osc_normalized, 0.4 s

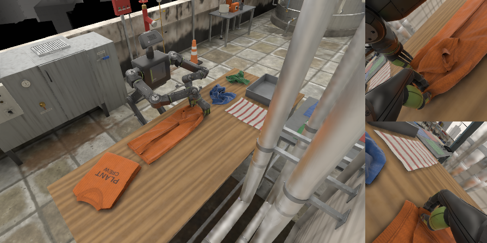R 582 66 31, 0 -1 -100, 96 29 -1, 1, tips 16 42 123, 21 59 125, 4 57 125, -13 53 122, -28 53 110. L 426 65 33, 0 -1 -100, -95 30 0, 2, tips 17 -42 122, 22 -60 125, 4 -58 125, -13 -54 122, -28 -56 110. Base. Camera 1358 -919 1113, -53 50 -68, 71 71 -4

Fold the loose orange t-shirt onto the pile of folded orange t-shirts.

[0.002, -0.040, 0.266, 0.000, 0.000, 0.000, 1.00, 0.000, 0.000, 0.000, 0.000, -0.012, -0.004, 0.000, 0.000, 0.000, 0.000, 0.000, 0.000, 0.000, 0.000, 0.000, -0.008, -0.039, 0.271, 0.000, 0.000, 0.000, 1.00, 0.000, 0.000, 0.000, -0.003, 0.008, 0.002, 0.000, 0.000, 0.000, 0.000, 0.000, 0.000, 0.000, 0.000, 0.000, 0.000, 0.000, 0.000]
